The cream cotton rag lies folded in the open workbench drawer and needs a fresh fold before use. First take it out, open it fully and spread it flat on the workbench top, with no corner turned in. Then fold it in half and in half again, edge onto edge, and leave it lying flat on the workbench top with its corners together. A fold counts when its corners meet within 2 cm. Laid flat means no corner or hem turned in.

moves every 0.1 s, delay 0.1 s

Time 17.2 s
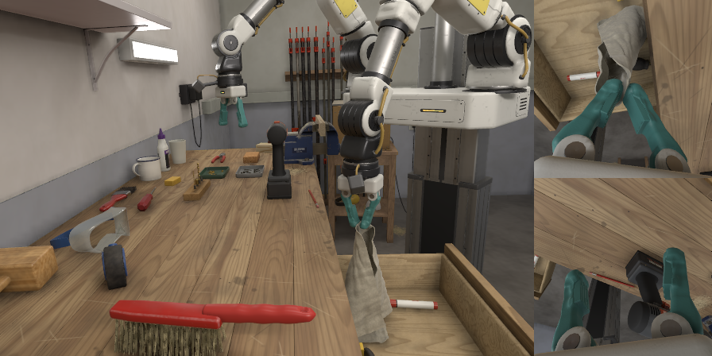C515 R480535506500600500434500575072e540437530 L544577426500600500416500554002e583460450

R499507523 L466520530500500502500
R501508521 L464515530500500505500
R501506518 L462511531500500507500
R501504513 L461507532500500510500
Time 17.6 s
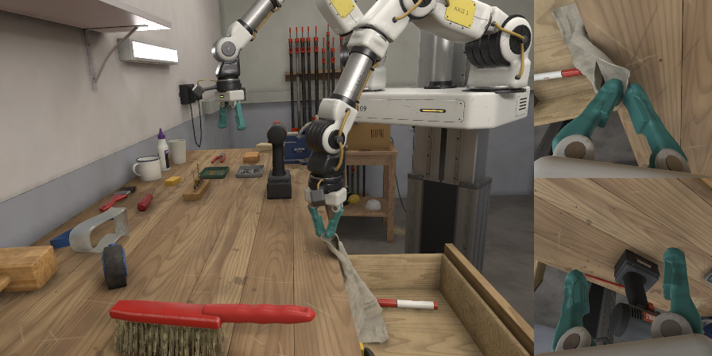C515 R479538515500600500434500575072e538437533 L529586438497600500416497554002e575471456

R502503509 L461504532501500512500
R503502506 L461502531501500514500
R502501505 L460501532501500515500
R501501504500500501500 L460500532501500515500
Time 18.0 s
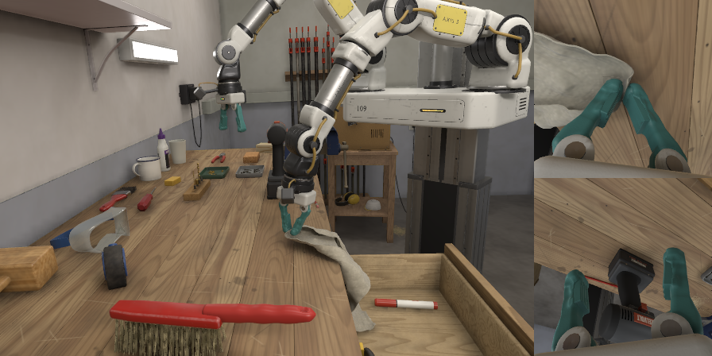C515 R479540519500600500434500575072e538437534 L512588450481598500417484554002e571477463

R501501504 L460500532500500515500
R502501504 L460500532500500515500
R502501505 L460500532501500516500
R502501505 L460500532501500516500
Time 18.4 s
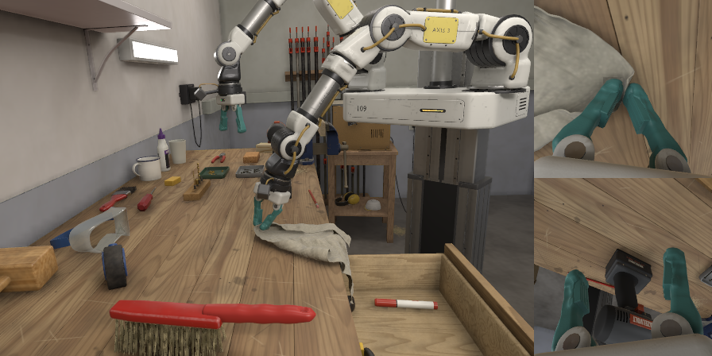C515 R479541520500600500434500575072e537437535 L494589463462593500422468554002e569483470

R502501504 L461500532501500515500
R502501504 L461500531501500515500
R502501504 L463500529501500514500
R502501504 L471499523500500512500
